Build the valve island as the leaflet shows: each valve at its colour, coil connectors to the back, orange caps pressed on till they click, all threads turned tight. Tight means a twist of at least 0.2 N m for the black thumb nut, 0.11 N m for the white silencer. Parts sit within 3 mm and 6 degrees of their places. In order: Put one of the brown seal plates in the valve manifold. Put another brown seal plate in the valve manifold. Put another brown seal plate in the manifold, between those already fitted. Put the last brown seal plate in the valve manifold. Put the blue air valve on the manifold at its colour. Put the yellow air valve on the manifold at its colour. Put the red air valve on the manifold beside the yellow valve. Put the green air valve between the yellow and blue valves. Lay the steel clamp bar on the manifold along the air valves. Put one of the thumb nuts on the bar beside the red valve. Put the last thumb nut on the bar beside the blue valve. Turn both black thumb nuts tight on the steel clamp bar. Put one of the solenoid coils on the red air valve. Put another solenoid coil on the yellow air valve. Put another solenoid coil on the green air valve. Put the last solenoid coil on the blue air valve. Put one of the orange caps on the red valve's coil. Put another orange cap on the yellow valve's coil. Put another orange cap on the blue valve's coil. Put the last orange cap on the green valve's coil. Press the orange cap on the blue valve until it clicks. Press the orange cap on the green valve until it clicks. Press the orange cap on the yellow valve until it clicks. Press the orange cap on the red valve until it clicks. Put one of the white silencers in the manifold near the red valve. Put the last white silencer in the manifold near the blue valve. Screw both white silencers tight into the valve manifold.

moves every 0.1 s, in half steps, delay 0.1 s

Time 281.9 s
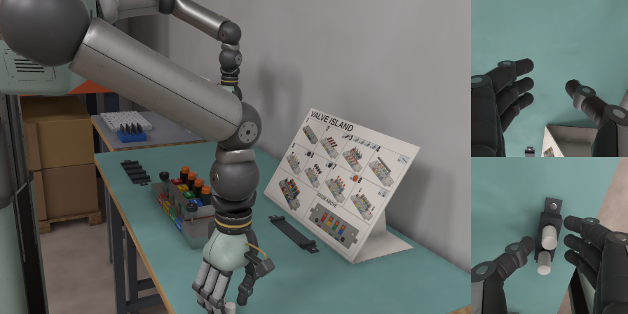C518 R499614407500600500424500435031t500475645i523524647m500523647r477524647e440500385 L494590615500600500589500545037t500528645i523473647m500474647r477474647e436487648

Rt500512500i500489500r500489500
Rt500506500i500494500m500494500r500494500
Rt500501500i500495500m500499500r500494500
Rt500504498i500499499m500495498r500499499
Rt500509496i500498498m500493497r500498498
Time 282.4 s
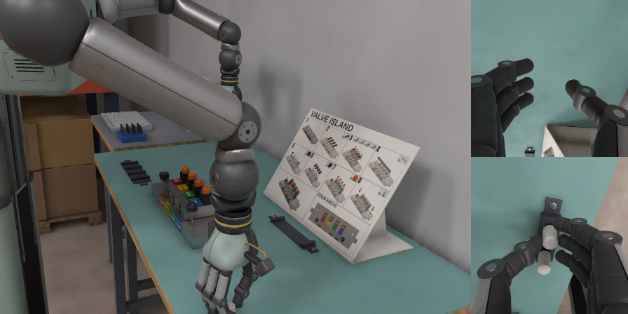C518 R499613407500600500424500435016t500483646i523513647m500517648r477513647e440500385 L494590615500600500589500545037t500528645i523473647m500474647r477474647e436487648

Rt500512495i500497498m500492497r500497498
Rm500491497
R498488501m500489496
R498470501t500508497i500498500m500488496
R496450510
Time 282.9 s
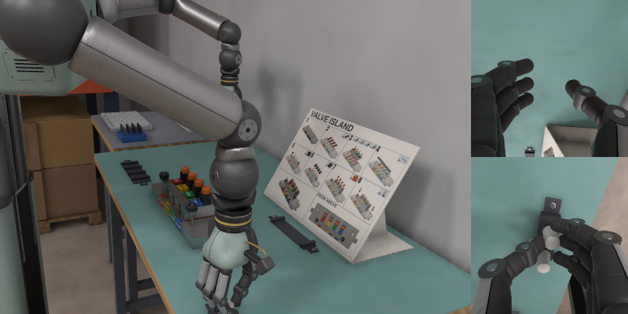C518 R499612407500600500424500435014t500487644i523510645m500518648r477510645e440500385 L494590615500600500589500545037t500528645i523473647m500474647r477474647e436487648

R491434525r500499500
R483430550500502500500
R476440579500504500500
R473456599500504500500e525482514 Le505498496
R470470609501506502500
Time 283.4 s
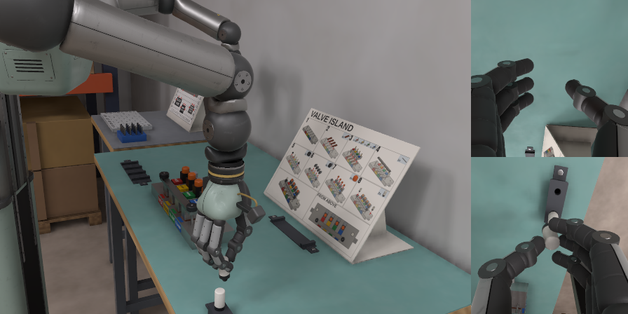C518 R495596420501600500423501436014t500486644i523508645m500518648r477509645e436496383 L494590615500600500589500545037t500528645i523473647m500474647r477474647e436487648

R469478611501506502500
R466482615501506502500
R467484612500506500500m500487496
R465484613500506500500e567486555
R467484610501506502500e570478562
